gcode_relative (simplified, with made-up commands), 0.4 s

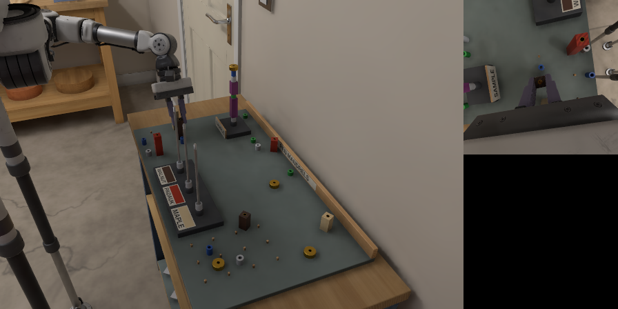R 592 91 73, 3 -43 -90, -100 -7 0, 19. Base. Camera 390 -927 685, 28 76 -58, 94 -34 0

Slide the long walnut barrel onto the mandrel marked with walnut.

G91 G1 X-2.4 Y-11.0 Z36.1 A0.0 B0.0 C0.0 S0.0
